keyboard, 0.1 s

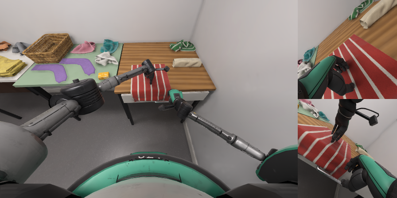R 141 550 386, -2 93 37, -3 -37 93, 30, tips 15 24 125, 21 69 126, 4 69 125, -13 70 122, -28 72 110. L 15 529 539, 1 100 0, 0 0 -100, 46, tips 14 -16 124, 21 -77 125, 4 -77 125, -13 -78 121, -28 -80 109. Base. Head 0 52. Camera 1350, 0 82 57, 100 0 0

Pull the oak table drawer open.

R> a1 f2 s1 x1 L> d1 f2 w1
